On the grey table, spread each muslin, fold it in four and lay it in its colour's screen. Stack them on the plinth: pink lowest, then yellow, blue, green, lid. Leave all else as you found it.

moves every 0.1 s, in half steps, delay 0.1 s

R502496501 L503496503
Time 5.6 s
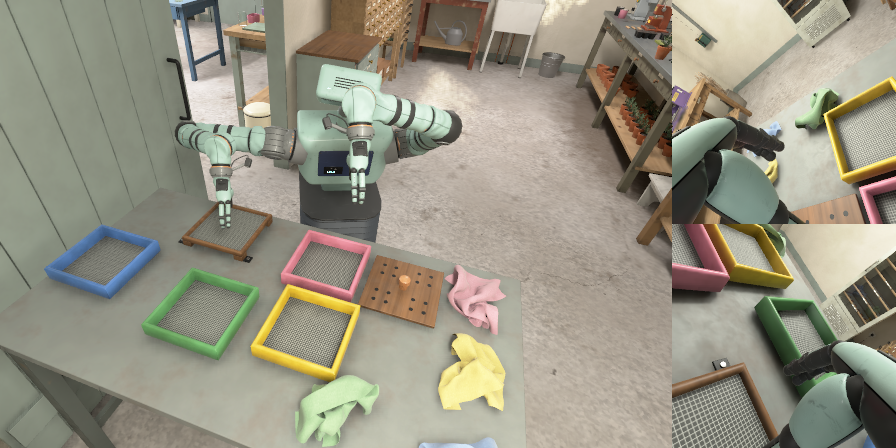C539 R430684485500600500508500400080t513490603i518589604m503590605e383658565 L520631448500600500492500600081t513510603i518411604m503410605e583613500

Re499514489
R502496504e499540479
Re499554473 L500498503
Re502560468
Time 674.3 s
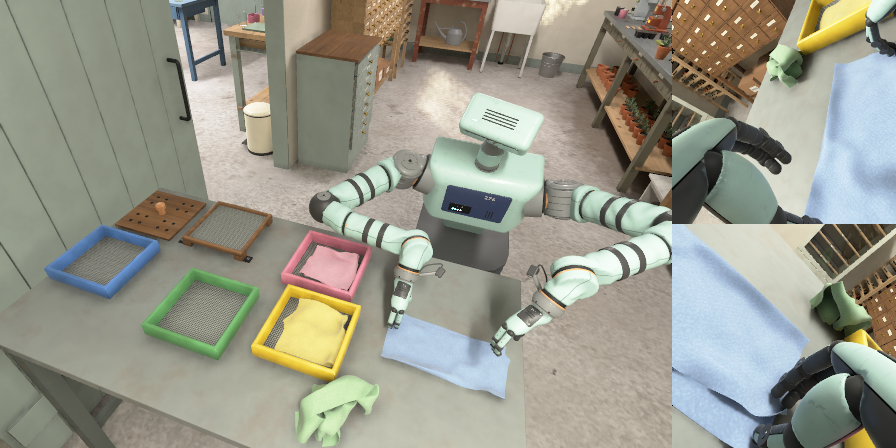C539 R553710412500600500454500411021t513522605i517555605m503557605e503667477 L605683377500600500588500548052t513493604i518429605m503428605e694628414

Ri500495500m500495500
Rt500503500i500496500m500495500
Rt500504500i500495500m500495500
Rt500505500i500495500m500495500
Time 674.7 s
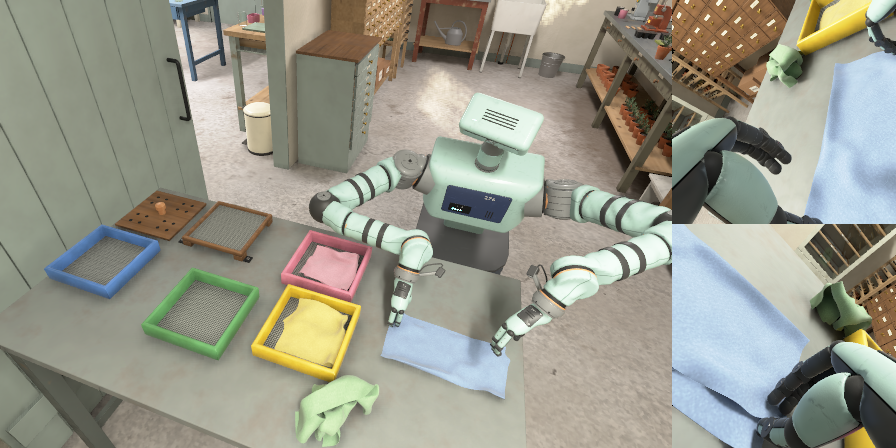C539 R553710412500600500454500411010t513527605i517549605m503551605e503667477 L605683377500600500588500548052t513493604i518429605m503428605e694628414

Ri500495500m500495500
Rt500505500i500494500m500495500
Rt500505500i500494499m500495500
Rt500505500i500494499m500495500
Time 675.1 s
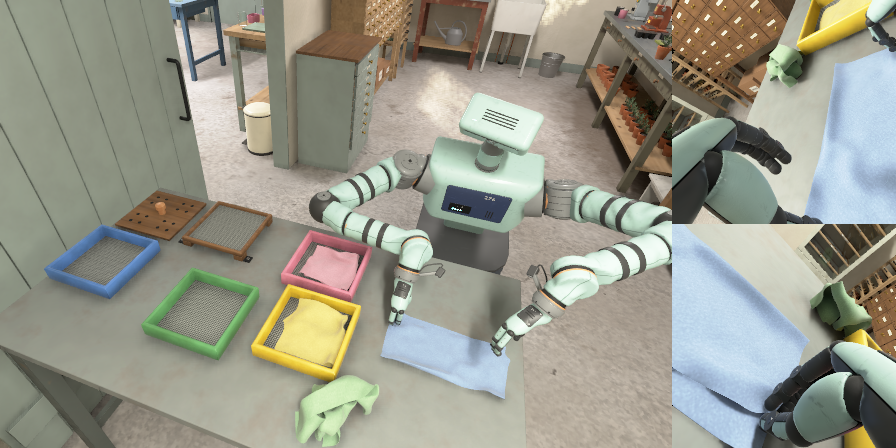C539 R553710412500600500454500411001t513531605i517544606m503546605e503667477 L605683377500600500588500548052t513493604i518429605m503428605e694628414

R500498503t500506500m500494500
Rt500507499m500494499
Rt500508499m500498499
Rt501510497i500496499m500497498
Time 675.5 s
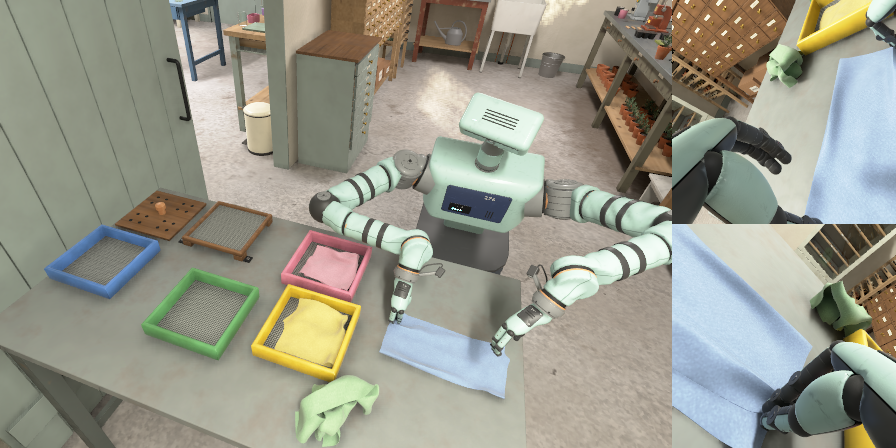C539 R553710412500600500454500411000t512533606i517539604m503541606e503667477 L605683377500600500588500548052t513493604i518429605m503428605e694628414

Rt502514495i499493497m501496497
Rt503518494i499490496m501493497
hold
hold
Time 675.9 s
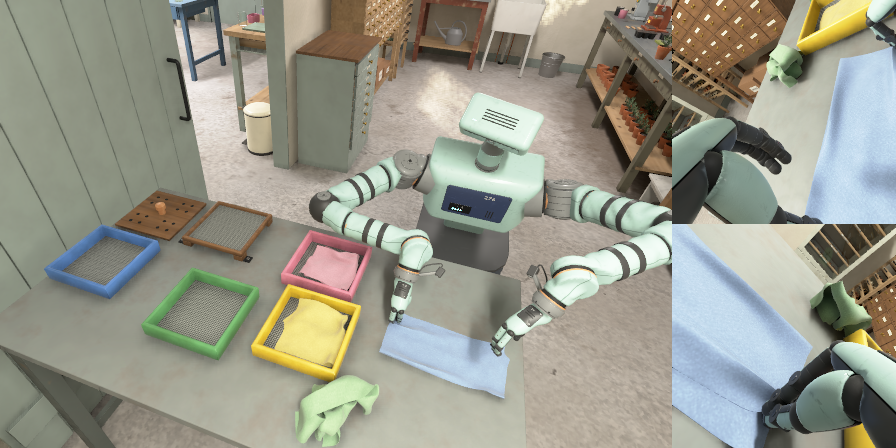C539 R553710412500600500454500411000t511535605i517539604m504541606e503667477 L605683377500600500588500548052t513493604i518429605m503428605e694628413

hold
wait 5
Rt504517494
hold
hold
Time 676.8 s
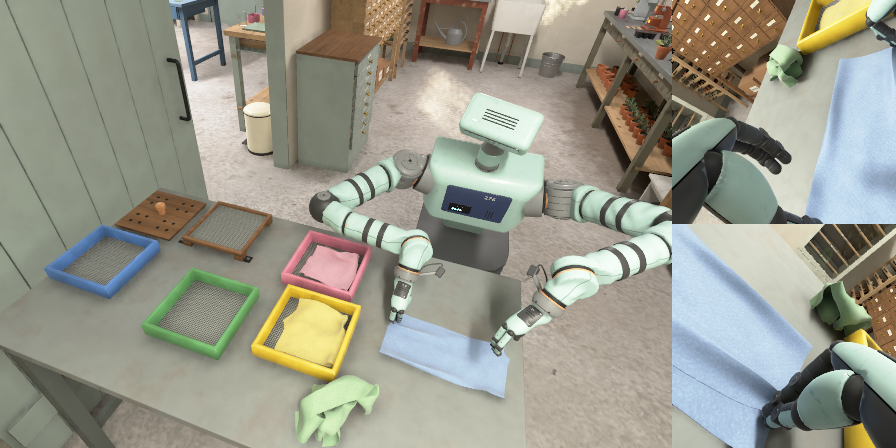C539 R553710412500600500454500411000t510536605i517537604m503542607e503667477 L605683377500600500588500548052t513493604i518429605m503428605e694628413

hold
hold
hold
hold
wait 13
